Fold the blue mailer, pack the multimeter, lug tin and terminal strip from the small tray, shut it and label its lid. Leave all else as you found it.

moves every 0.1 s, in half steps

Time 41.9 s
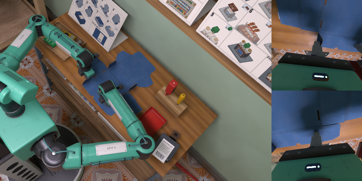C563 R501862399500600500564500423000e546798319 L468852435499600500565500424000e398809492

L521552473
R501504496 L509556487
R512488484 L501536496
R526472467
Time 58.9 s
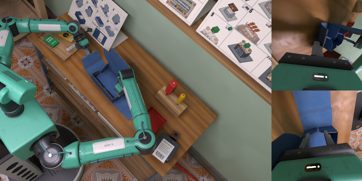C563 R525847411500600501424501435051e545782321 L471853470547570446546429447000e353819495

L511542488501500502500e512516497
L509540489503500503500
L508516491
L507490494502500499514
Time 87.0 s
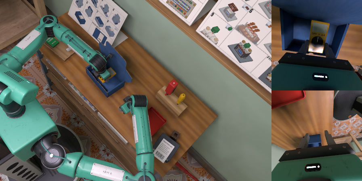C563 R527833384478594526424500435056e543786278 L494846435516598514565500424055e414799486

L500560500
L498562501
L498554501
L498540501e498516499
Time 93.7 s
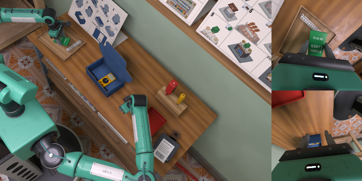C563 R526833384478594526424500435056e543786278 L428843493520598497484501401054e325796490

L607474444499428496500
L604474443499430496500
Re501500504 L603478439499436498500e634494530
L599482434499444498500e639488520
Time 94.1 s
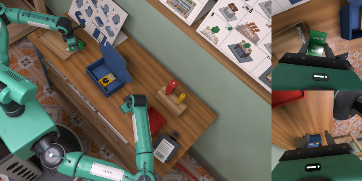C563 R526833384478594526424500435056e543786278 L448839482520598506529500404054e351797498

Re501500502 L597488426499454498500
L591494419499464498500
L589500418499472498500
L583508420500478500500
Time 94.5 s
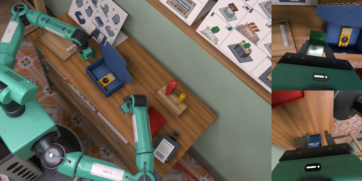C563 R526833384478594526424500435056e543785278 L471837464517598513559500420054e379795498

L575514428500486500500
L562518440499494498500
L541516461
L521508479
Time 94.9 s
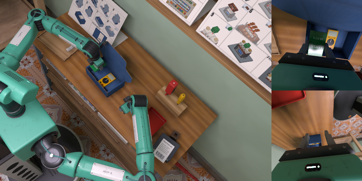C563 R527833384478594526424500435056e543786278 L485841452516598514565501424054e398797493

L506502492
hold
hold
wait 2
L496498501
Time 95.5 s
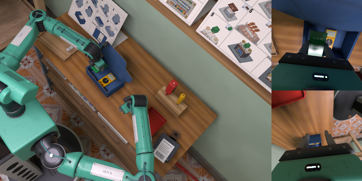C563 R527833384478594526424500435056e543786277 L486842450516598514565500424054e400797493

hold
L496498501
hold
hold
hold
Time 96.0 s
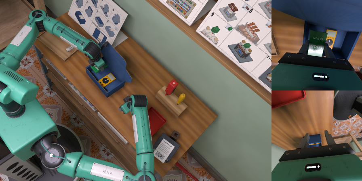C563 R527833384478594526424500435056e543786277 L486842451516598514565500424054e399797493

L500518500
L501538502
L501556504503500503500
L501562504506500505500
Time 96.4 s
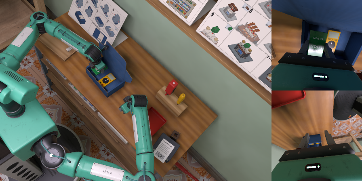C563 R527833384478594526424500435056e543786277 L487851451515598515565502424054e400801493

L500558500507500504500
L498552501505500503500e512518492
L498538501502500501500
L498528501502500501510
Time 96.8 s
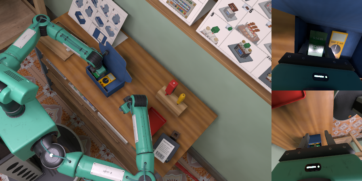C563 R527833384478594526424500435056e543785277 L487861451512598518565506424057e402805491

L498514499500500500504
hold
hold
hold
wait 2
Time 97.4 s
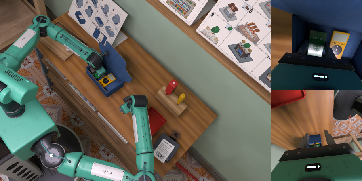C563 R527833384478594526424500435056e543785277 L487862451512598518565506424058e402806491

L498464499
L496428499499500498500
L490408501496500495500
L478412504492500494492e474460512
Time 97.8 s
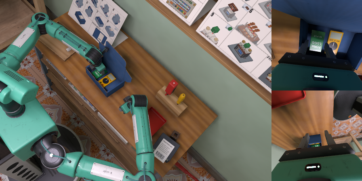C563 R527833384478594526424500435056e543785277 L487853451513598518565505424058e400801492

L454432528
L428458552497498497490
L408478571
L402488579500498500496
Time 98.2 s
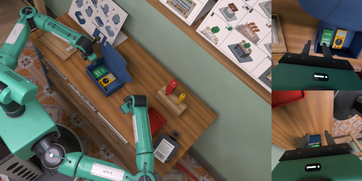C563 R527833384478594526424500435056e543785277 L473840461517598514565500424041e382797497

L406498584501496502500
L411506586e380500504
L416516589500494500500e386500496
L420524590500494500500e393506490
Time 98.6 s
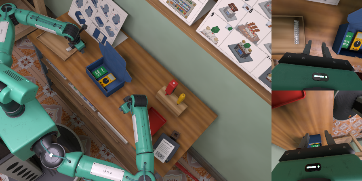C563 R526833384478594526424500435056e543785277 L454841480516598515567500426037e356797498

L427528586501494502500e411510486
L439524576501494502500e432504487
L459518552
L477508528500498500500
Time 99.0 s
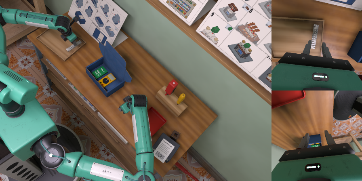C563 R526834384478594526424500435056e543786278 L441847496515598515570500429037e340798495

L490502509
hold
hold
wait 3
L501496498
